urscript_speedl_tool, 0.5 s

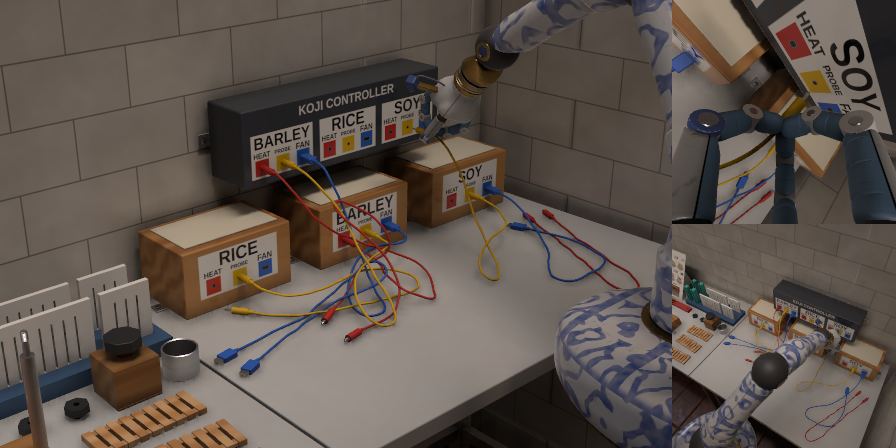R 163 545 1746, -39 75 54, 48 -34 81, 1, tips 0 -10 133, 5 3 130, -8 6 133. Base. Camera 1548, -1 38 92, 100 1 0

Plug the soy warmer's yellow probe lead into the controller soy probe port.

speedl(in_tool([0.017, 0.007, 0.018, 0.00, 0.04, -0.03]), a=5)
rq_move(255)
set_thumb([0.000, 0.000, 0.000])
set_index([0.000, 0.000, 0.000])
set_middle([0.000, 0.000, 0.000])
set_base([0.000, 0.000, 0.000])
